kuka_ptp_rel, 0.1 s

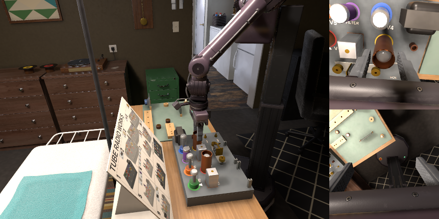R joints 149 -11 -117 70 -78 67 164, 436 88 574, 0 0 -100, 0 -100 0, 110. L joints 53 108 -102 103 -41 1 112, 196 566 115, -1 0 -100, 47 -88 0, 46. Torso joints 934. Base. Camera 41 1250 595, 35 -81 -46, -93 -38 -5

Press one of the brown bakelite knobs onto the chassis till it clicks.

R: PTP_REL {A1 0.02, A2 -0.08, A3 -0.10, A4 -0.11, A5 0.01, A6 0.11, A7 -0.08}
L: PTP_REL {A1 0.11, A2 1.88, A3 2.29, A4 1.68, A5 -2.41, A6 0.31, A7 0.08}
L: GRIP(37.4)
